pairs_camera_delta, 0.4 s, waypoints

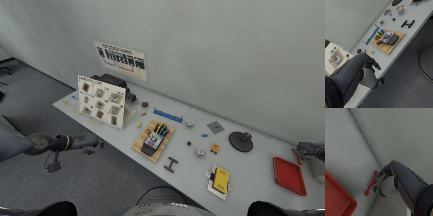R 812 275 636, 35 71 62, 30 -70 64, 15, tips 15 26 124, 15 68 125, 7 44 74, -10 41 65, -21 39 60. L -330 210 547, 0 67 74, -77 48 -43, 14, tips 15 -27 124, 16 -67 126, 6 -44 74, -10 -40 66, -21 -39 59. Base. Head 0 48. Camera 689, 0 -67 -74

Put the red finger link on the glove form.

R: position x=+0 y=+4 z=+4 grip=-1 thumb thumb_x=+0 thumb_y=+1 thumb_z=+0 index index_x=+0 index_y=-1 index_z=+0 middle middle_x=-1 middle_y=-1 middle_z=+0 ring ring_x=+0 ring_y=+0 ring_z=+0 little little_x=+1 little_y=+0 little_z=-1 | L: position x=+0 y=+0 z=+0 grip=-1 thumb thumb_x=+0 thumb_y=+0 thumb_z=+0 index index_x=+0 index_y=+1 index_z=+0 middle middle_x=+0 middle_y=+0 middle_z=+0 ring ring_x=+0 ring_y=+0 ring_z=+0 little little_x=-1 little_y=+0 little_z=-1
